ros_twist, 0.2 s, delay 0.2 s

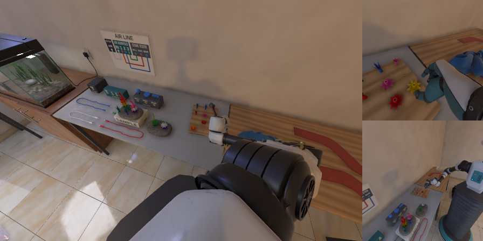R 285 -562 67, 47 -17 -87, -35 -94 0, 26, tips 15 18 124, 15 75 125, 6 44 74, -10 40 66, -21 39 59. Base. Head -40 51. Camera 52 -54 705, 48 -40 -78, -64 -77 0

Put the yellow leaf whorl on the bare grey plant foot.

twist: {linear: {x: 0.025, y: -0.014, z: -0.038}, angular: {x: 0.00, y: 0.00, z: 0.00}}
gripper: {position: 0.016}
thumb: {thumb_x: 0.000, thumb_y: 0.048, thumb_z: 0.000}
index: {index_x: 0.000, index_y: -0.041, index_z: 0.001}
middle: {middle_x: 0.000, middle_y: 0.000, middle_z: 0.000}
ring: {ring_x: 0.000, ring_y: 0.000, ring_z: 0.000}
little: {little_x: 0.000, little_y: 0.000, little_z: 0.000}
cmd_vel: {linear: {x: 0.000, y: 0.000}, angular: {z: 0.00}}
head: {pan: 0.00, tilt: 0.00}
